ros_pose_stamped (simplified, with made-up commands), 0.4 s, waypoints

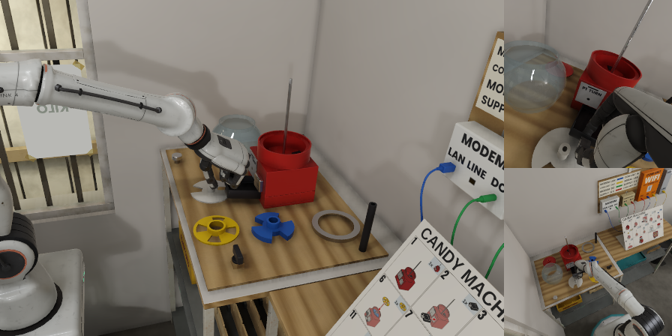R 569 147 57, -1 26 -97, 100 -6 -3, 9, tips 22 44 176, 22 85 178, 9 64 89, -15 60 79, -31 60 72. Base. Camera 312 -829 701, 28 81 -51, 95 -30 5
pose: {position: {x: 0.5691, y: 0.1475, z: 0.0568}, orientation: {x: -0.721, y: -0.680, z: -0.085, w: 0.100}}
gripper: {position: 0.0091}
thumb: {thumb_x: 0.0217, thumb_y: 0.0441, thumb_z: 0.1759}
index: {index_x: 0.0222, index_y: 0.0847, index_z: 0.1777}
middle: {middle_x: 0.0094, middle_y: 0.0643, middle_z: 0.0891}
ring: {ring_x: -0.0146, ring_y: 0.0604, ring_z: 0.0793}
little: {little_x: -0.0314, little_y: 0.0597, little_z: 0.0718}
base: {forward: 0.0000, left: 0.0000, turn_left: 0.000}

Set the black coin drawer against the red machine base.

pose: {position: {x: 0.5730, y: 0.1463, z: 0.0548}, orientation: {x: -0.721, y: -0.680, z: -0.088, w: 0.098}}
gripper: {position: 0.0000}
thumb: {thumb_x: 0.0231, thumb_y: 0.0603, thumb_z: 0.1714}
index: {index_x: 0.0248, index_y: 0.0702, index_z: 0.1727}
middle: {middle_x: 0.0093, middle_y: 0.0643, middle_z: 0.0889}
ring: {ring_x: -0.0147, ring_y: 0.0604, ring_z: 0.0796}
little: {little_x: -0.0308, little_y: 0.0596, little_z: 0.0718}
base: {forward: -0.0001, left: 0.0001, turn_left: -0.001}
